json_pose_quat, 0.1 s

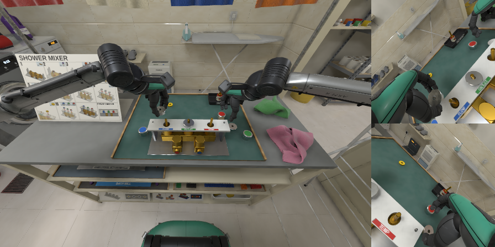R 515 -161 123, -1 0 -100, 99 16 -1, 56, tips 15 11 124, 23 82 126, 6 82 125, -10 40 66, -22 39 60. L 497 98 153, 0 -1 -100, -96 28 0, 32, tips 15 -22 124, 24 -69 125, 7 -70 125, -10 -42 56, -22 -42 51. Base. Head 1 39. Camera 150 1 452, 68 1 -73, 1 -100 0
{"right": {"position": [0.515, -0.161, 0.123], "rotation": [0.001, -0.647, -0.763, 0.003], "gripper": 0.056, "thumb": [0.015, 0.011, 0.124], "index": [0.023, 0.082, 0.126], "middle": [0.006, 0.082, 0.125], "ring": [-0.010, 0.040, 0.066], "little": [-0.022, 0.039, 0.060]}, "left": {"position": [0.497, 0.098, 0.153], "rotation": [0.001, 0.599, -0.801, 0.002], "gripper": 0.032, "thumb": [0.015, -0.022, 0.124], "index": [0.024, -0.069, 0.125], "middle": [0.007, -0.070, 0.125], "ring": [-0.010, -0.042, 0.056], "little": [-0.022, -0.042, 0.051]}, "base": [0.000, 0.000, 0.000], "head": [0.010, 0.674]}

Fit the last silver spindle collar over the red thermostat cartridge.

{"right": {"position": [0.525, -0.198, 0.088], "rotation": [0.001, -0.679, -0.734, 0.003], "index": [0.023, 0.083, 0.126], "middle": [0.007, 0.083, 0.125], "little": [-0.021, 0.039, 0.059]}, "left": {"position": [0.476, 0.080, 0.154], "rotation": [0.005, 0.583, -0.813, 0.000], "gripper": 0.017, "thumb": [0.016, -0.040, 0.120], "index": [0.023, -0.060, 0.123], "middle": [0.006, -0.061, 0.122], "ring": [-0.010, -0.042, 0.057], "little": [-0.021, -0.042, 0.051]}}
